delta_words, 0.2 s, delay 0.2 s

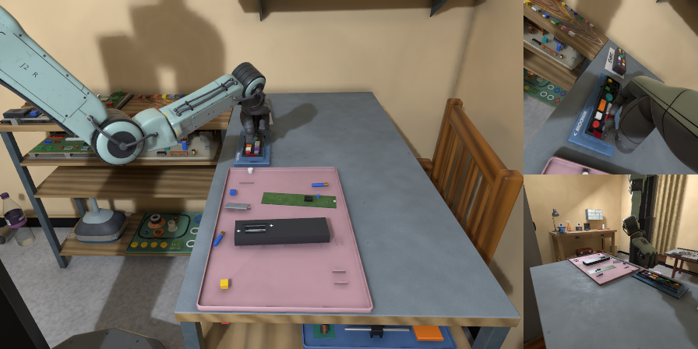R -44 498 1013, -1 100 1, 16 -1 99, 1, tips 22 41 129, 24 69 131, 8 53 83, -14 49 74. Camera 1359, -2 52 85, 100 3 0

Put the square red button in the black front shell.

R right 15 down 8 away 91 ccw 3 close 1t500503499i500498499m500500500r500499501
